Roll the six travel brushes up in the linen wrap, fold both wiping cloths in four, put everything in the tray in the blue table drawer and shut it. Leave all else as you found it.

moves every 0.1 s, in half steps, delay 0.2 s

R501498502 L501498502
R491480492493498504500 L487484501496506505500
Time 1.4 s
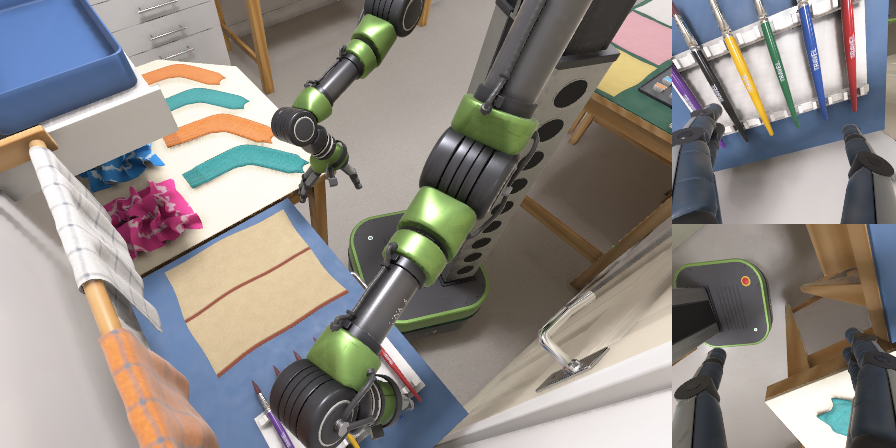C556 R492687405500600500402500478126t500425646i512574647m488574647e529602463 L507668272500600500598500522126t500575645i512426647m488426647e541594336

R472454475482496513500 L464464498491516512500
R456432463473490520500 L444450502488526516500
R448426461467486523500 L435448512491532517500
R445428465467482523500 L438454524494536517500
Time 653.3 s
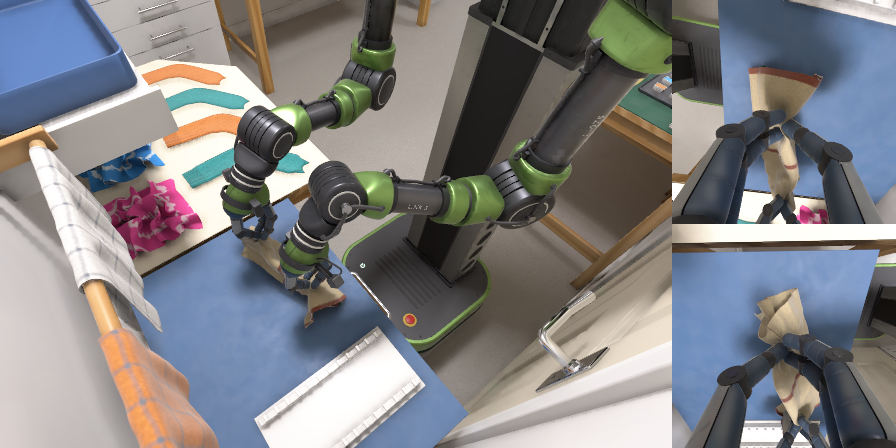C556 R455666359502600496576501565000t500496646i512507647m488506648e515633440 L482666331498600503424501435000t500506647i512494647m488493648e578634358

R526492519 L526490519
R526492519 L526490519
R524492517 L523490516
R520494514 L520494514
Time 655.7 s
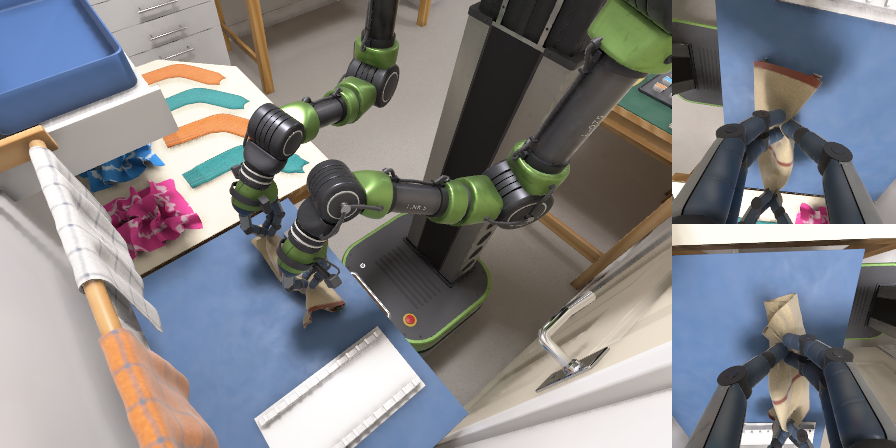C556 R458666361502600497577500564000t500496646i512507647m488506648e518634443 L481665330498600503423501436000t500506647i512494647m488493648e577634358

R490506493497502500500 L479502485
R490506493 L479502485
R490506493500502500500 L480502486
R492504494 L482500487
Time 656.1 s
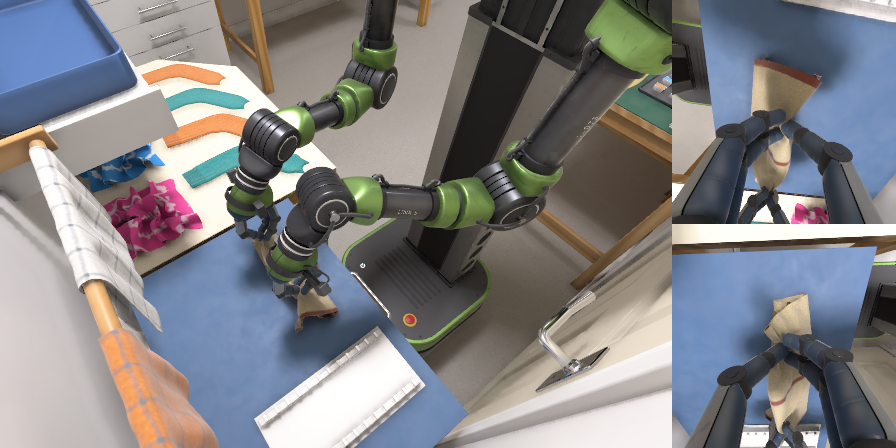C556 R456668360502600497578501563000t500496646i512507647m488506648e516634441 L477666327499600503423501437000t500506647i512494647m488493648e573633357

R493502495 L485500490500502500500
R495502497 L490500493
hold
L500500500
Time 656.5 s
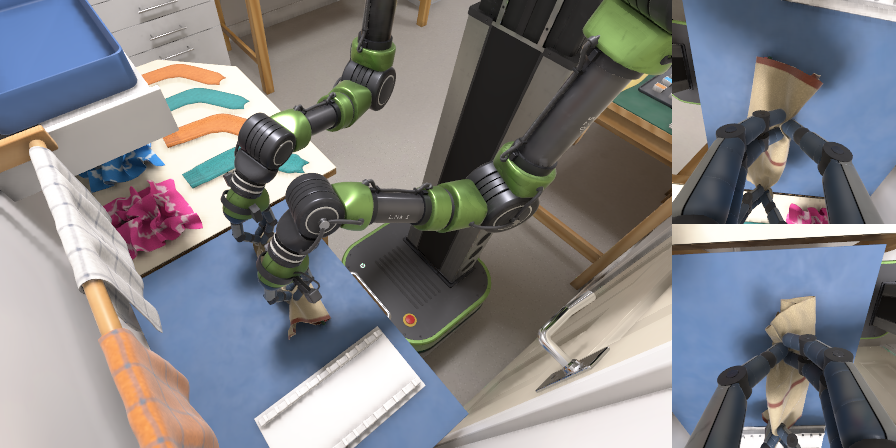C556 R454669358502600497578500563000t500496646i512507647m488506648e515633440 L473666325499600503422501437000t500506647i512494647m488493648e569632356

hold
hold
hold
hold
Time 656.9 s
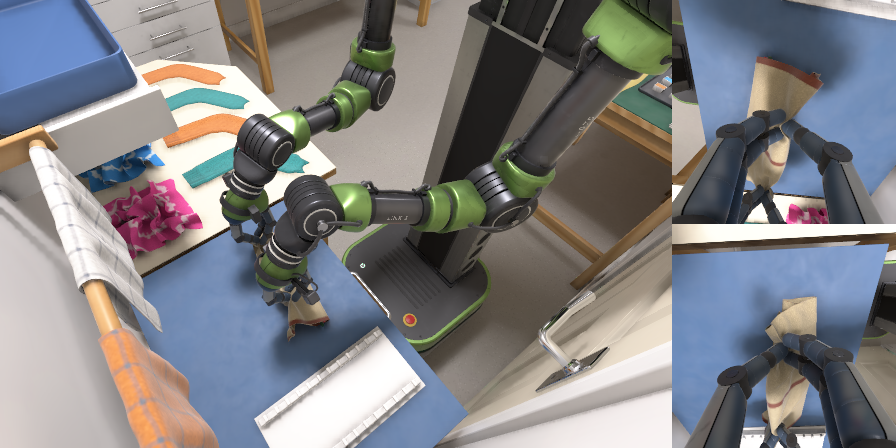C556 R454669358502600497578500563000t500496646i512507647m488506648e515633440 L473666325499600503422501437000t500506647i512494647m488493648e568632355

hold
hold
hold
hold
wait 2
